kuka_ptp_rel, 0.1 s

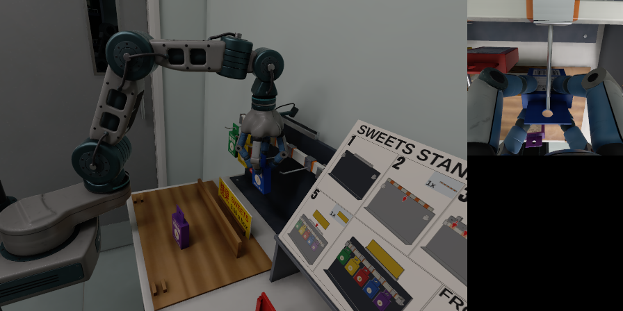R joints -20 43 14 83 -6 78 118, 596 -93 1075, 8 -1 -100, -71 -70 -5, 36, tips 0 -27 156, 27 0 156, 0 28 156, -27 0 157. Torso joints 581. Base. Camera 223 -620 1400, 43 79 -43, 89 -45 7

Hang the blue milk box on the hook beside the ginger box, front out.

PTP_REL {A1 -0.06, A2 0.12, A3 0.06, A4 0.29, A5 -0.71, A6 -1.30, A7 0.65}
GRIP(21.3)
SET_index({index_x -0.2, index_y -1.0, index_z 0.8})
SET_middle({middle_x -1.0, middle_y -0.6, middle_z -0.9})
SET_ring({ring_x -0.2, ring_y -1.0, ring_z -0.1})
